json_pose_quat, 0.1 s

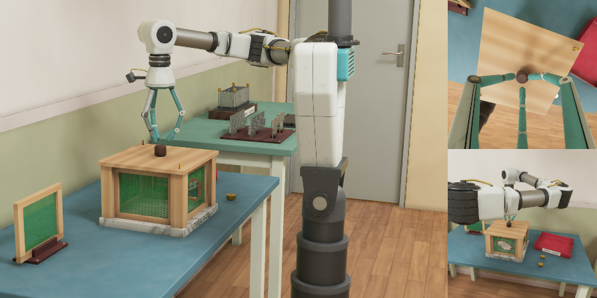R 501 -230 996, 0 0 -100, -28 -96 0, 32, tips 0 -25 198, 18 11 197, -18 10 197. Base. Camera -210 1549 1407, 28 -93 -22, -96 -29 2
{"arm": {"position": [0.501, -0.230, 0.996], "rotation": [0.001, 0.990, -0.143, -0.002], "gripper": 0.032, "thumb": [0.000, -0.025, 0.198], "index": [0.018, 0.011, 0.197], "middle": [-0.018, 0.010, 0.197]}, "base": [0.000, 0.000, 0.000]}

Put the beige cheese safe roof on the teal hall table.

{"arm": {"position": [0.501, -0.231, 0.974], "rotation": [0.001, 0.990, -0.143, -0.001], "gripper": 0.024, "thumb": [0.000, -0.024, 0.198], "index": [0.018, 0.010, 0.197], "middle": [-0.017, 0.010, 0.197]}}
